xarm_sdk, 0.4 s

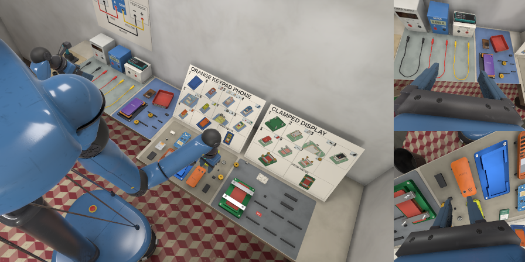R 430 -408 890, 2 -2 -100, 18 98 -1, 36. L 452 328 1029, 64 -7 -77, -11 -99 0, 94. Base. Camera -91 -599 1879, 54 27 -80, 54 -84 8
right.set_servo_cartesian([430.3, -407.8, 890.5, -179.2, 1.6, 169.5])
right.set_gripper_position(328)
left.set_servo_cartesian([451.9, 328.5, 1028.7, 179.9, -40.1, -6.2])
left.set_gripper_position(850)
base.move(0.0, 0.0, 0.0)

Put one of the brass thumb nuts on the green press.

right.set_servo_cartesian([457.2, -317.9, 891.3, -178.8, 1.2, 210.2])
left.set_servo_cartesian([451.9, 328.8, 1028.6, 179.8, -40.1, -6.2])
base.move(0.0, 0.1, 0.0)
